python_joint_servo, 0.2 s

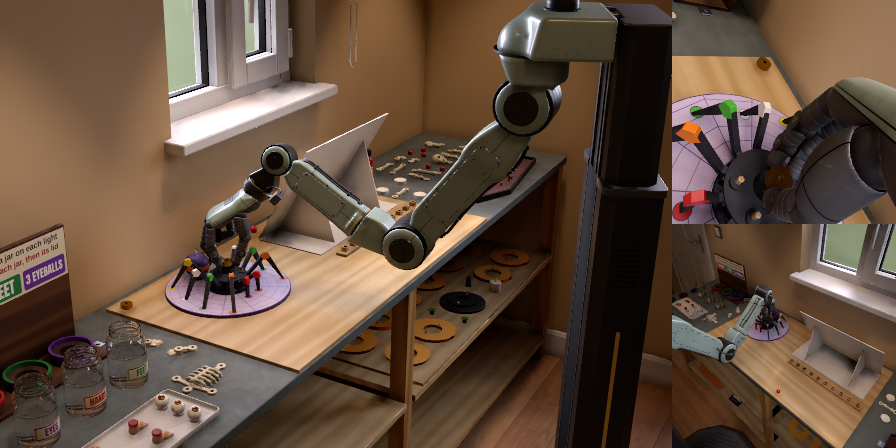R joints 17 29 93 16 -89 -22, 713 -116 86, 0 1 -100, 98 17 0, 17, tips 19 38 148, 31 75 150, 8 74 149, -13 52 68. Torso joints 548. Base. Camera 281 1857 979, 9 -92 -37, -100 -10 1
arm.servo_j([0.298, 0.507, 1.627, 0.281, -1.548, -0.392])
arm.gripper.move(0.017)
arm.move_thumb(0.019, 0.038, 0.148)
arm.move_index(0.031, 0.075, 0.150)
arm.move_middle(0.008, 0.074, 0.149)
arm.move_ring(-0.013, 0.052, 0.068)
torso.move(0.548)
base.move(0.000, 0.000, 0.000)

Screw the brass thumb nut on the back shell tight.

arm.servo_j([0.226, 0.468, 1.693, 0.045, -1.519, -0.067])
arm.gripper.move(0.003)
arm.move_thumb(0.021, 0.049, 0.145)
arm.move_index(0.030, 0.067, 0.148)
arm.move_middle(0.008, 0.069, 0.147)
base.move(0.000, 0.000, -0.001)
